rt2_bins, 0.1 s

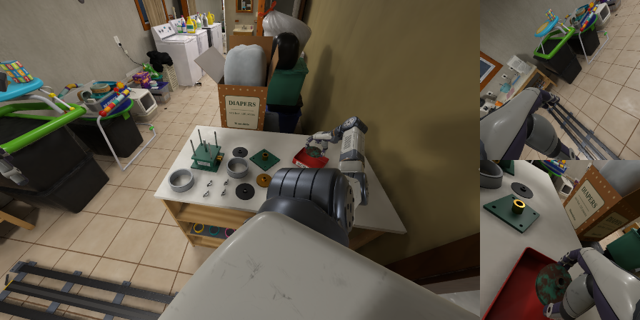R 84 -821 81, 0 0 -100, 94 -34 0, 71, tips 15 4 125, 24 90 126, 6 89 126, -10 43 56, -22 42 51. L 625 -6 405, 0 0 -100, -100 0 0, 96, tips 15 12 123, 21 -106 124, 4 -106 125, -13 -107 122, -28 -104 102. Base. Head -58 46. Camera 92 -70 660, 37 -59 -72, -85 -52 0

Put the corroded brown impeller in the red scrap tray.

0 128 131 120 128 128 128 107 128 128 128 128 128 128 128 128 128 128 128 128 128 128 128 128 128 128 128 128 128 0 128 128 128 128 128 128 128 128 128 128 128 128 128 128 128 128 128 128 128 128
